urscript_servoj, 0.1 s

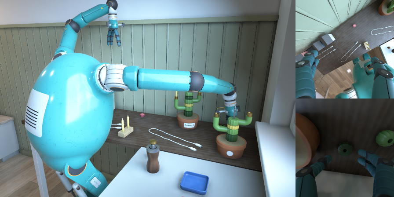R joints 83 71 -80 49 93 -65 -37, 592 -569 805, 12 -16 -98, 81 58 0, 65, tips 0 -42 146, 12 41 147, -12 41 146. L joints 151 71 -87 91 -49 111 -47, 400 186 1256, 0 0 -100, -28 -96 0, 126, tips 0 75 145, 12 -74 147, -12 -74 147. Torso joints 435. Base. Camera -512 -925 1319, 71 64 -30, 67 -75 -1
servoj([1.4467, 1.2444, -1.3989, 0.8604, 1.6288, -1.1405, -0.6519]) # right
rq_move(123) # right
set_thumb([0.000, -0.042, 0.146]) # right
set_index([0.012, 0.041, 0.147]) # right
set_middle([-0.012, 0.041, 0.146]) # right
servoj([2.6387, 1.2313, -1.5177, 1.5933, -0.8616, 1.9439, -0.8287]) # left
rq_move(0) # left
set_thumb([0.000, 0.075, 0.145]) # left
set_index([0.012, -0.074, 0.147]) # left
set_middle([-0.012, -0.074, 0.147]) # left
set_torso([0.435])
set_base([0.000, 0.000, 0.0000])

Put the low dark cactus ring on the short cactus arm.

servoj([1.4019, 1.1817, -1.3847, 0.7629, 1.6336, -1.0993, -0.6867]) # right
rq_move(137) # right
set_thumb([0.000, -0.039, 0.146]) # right
set_index([0.012, 0.038, 0.147]) # right
set_middle([-0.012, 0.039, 0.146]) # right
set_base([0.000, 0.000, -0.0001])
